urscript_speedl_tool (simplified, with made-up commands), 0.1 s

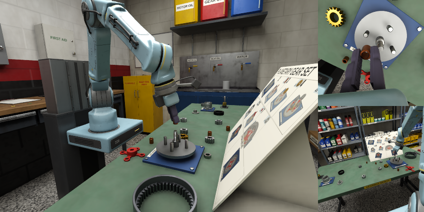R 47 139 485, 28 95 10, 30 1 -95, 14. Camera 256, -1 20 98, 100 3 0

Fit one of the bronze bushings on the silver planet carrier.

speedl(in_tool([-0.083, 0.125, -0.030, -0.04, 0.01, 0.14]), a=5)
rq_move(255)
